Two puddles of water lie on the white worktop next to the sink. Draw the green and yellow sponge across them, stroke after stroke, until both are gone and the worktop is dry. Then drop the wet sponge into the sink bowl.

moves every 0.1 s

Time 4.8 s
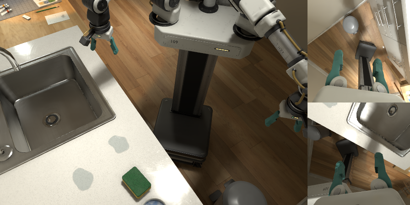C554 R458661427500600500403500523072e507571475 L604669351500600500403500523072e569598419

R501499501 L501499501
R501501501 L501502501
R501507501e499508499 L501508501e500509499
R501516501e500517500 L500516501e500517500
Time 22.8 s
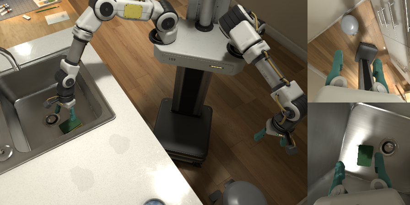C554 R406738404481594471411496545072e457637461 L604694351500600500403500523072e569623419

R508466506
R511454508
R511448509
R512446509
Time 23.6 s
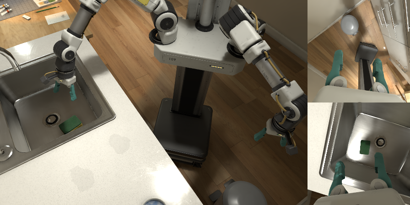C554 R413706409481594471411496545072e470614470 L604694351500600500403500523072e569623419

hold
hold
hold
hold
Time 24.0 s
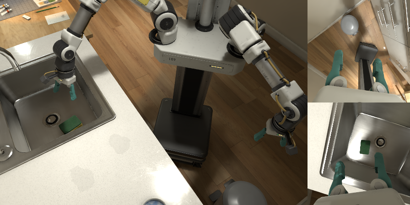C554 R413706409481594471411496545072e470614470 L604694351500600500403500523072e569623419

hold
hold
hold
hold
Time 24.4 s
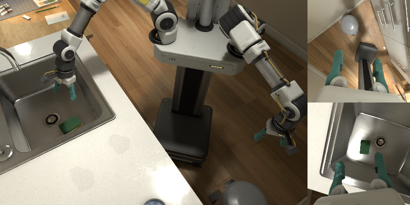C554 R413706409481594471411496545072e470614470 L604694351500600500403500523072e569623419

hold
hold
hold
hold
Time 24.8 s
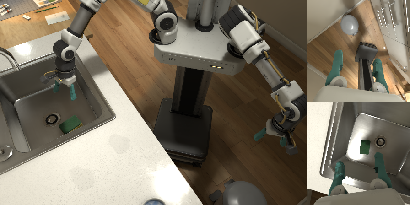C554 R413706409481594471411496545072e470614470 L604694351500600500403500523072e569623419

hold
hold
hold
hold
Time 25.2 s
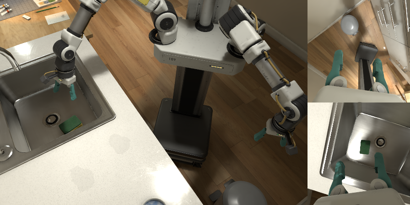C554 R413706409481594471411496545072e470614470 L604694351500600500403500523072e569623419

done
